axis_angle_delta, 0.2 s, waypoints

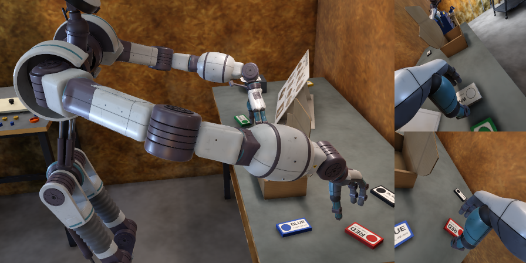R 892 -335 117, 13 -10 -99, 76 65 3, 75, tips 21 10 153, 30 106 155, 5 106 155. L 699 392 41, 1 0 -100, -26 96 -1, 75, tips 21 -10 153, 30 -106 155, 6 -106 154. Base. Camera 487 -1345 946, -4 88 -47, 100 0 -7

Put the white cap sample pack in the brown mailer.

right position: 4.1 -1.0 -2.1; rotation: 0.10 0.40 -0.91 5.0; gripper: 7.6; thumb: 0.0 0.0 0.0; index: 0.0 0.0 0.0; middle: 0.0 0.0 0.0
left position: 0.1 0.0 0.2; rotation: 0.06 -0.97 0.24 0.2; gripper: 7.5; thumb: 0.0 0.0 0.0; middle: 0.0 0.0 0.0
base: 0.0 0.0 0.0
